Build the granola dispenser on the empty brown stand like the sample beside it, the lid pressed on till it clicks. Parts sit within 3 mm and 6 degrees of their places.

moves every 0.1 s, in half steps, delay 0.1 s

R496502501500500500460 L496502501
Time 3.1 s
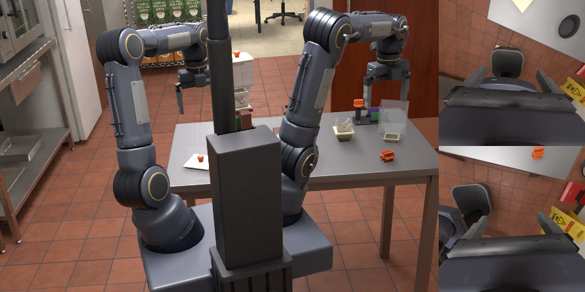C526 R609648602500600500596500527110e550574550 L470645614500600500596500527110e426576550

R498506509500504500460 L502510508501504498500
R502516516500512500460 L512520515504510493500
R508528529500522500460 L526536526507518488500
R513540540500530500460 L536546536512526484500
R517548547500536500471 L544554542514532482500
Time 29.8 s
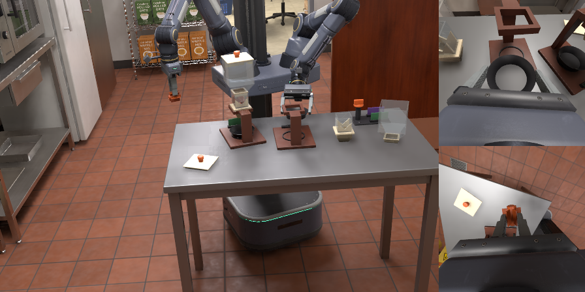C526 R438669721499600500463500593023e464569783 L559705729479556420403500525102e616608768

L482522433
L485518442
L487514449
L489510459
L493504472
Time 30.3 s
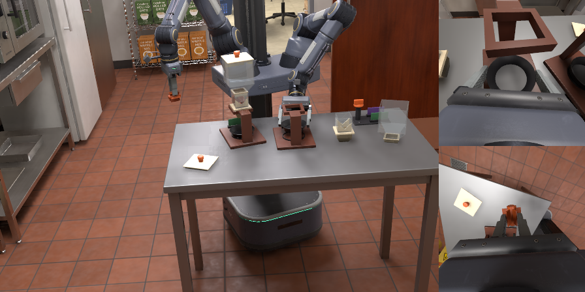C526 R438669721499600500463500593023e464568783 L554711712479556420403500525102e612614764

L498500489
hold
L502498502
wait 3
L499496504
L499494506
hold
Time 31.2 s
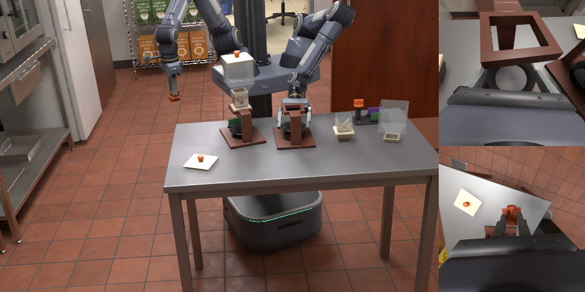C526 R438669721499600500463500593023e464568783 L554712710479556420403500525102e611615764

hold
hold
L502504492
L499508482
L499508482
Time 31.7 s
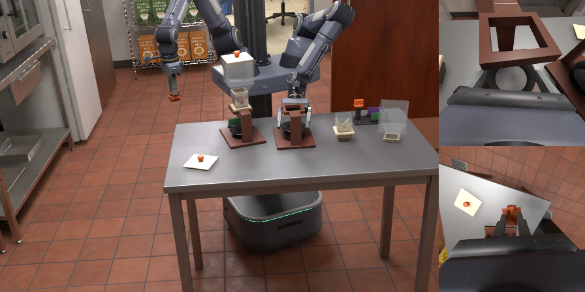C526 R438669721499600500463500593023e464568783 L553712709479556420403500525102e610615763

L500506488
L501504494
L501506494
L501510496
L501514496
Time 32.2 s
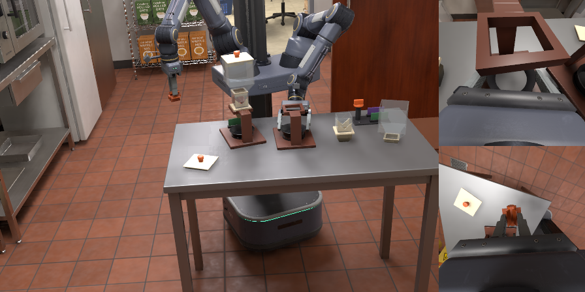C526 R438669721499600500463500593023e464569783 L553713707479555419403500525102e610617762

hold
hold
hold
hold
L502500502500500500510
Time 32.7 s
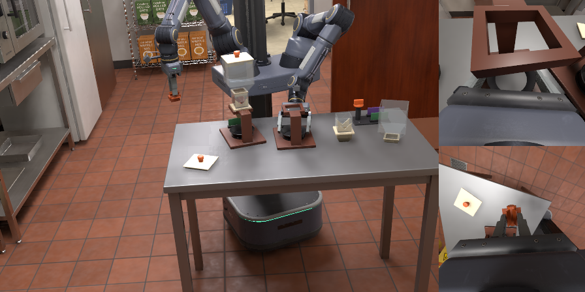C526 R438669721499600500463500593023e464568783 L553715706479556420403500525102e610618762

L502502502
L502502502
hold
hold
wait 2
L501498506
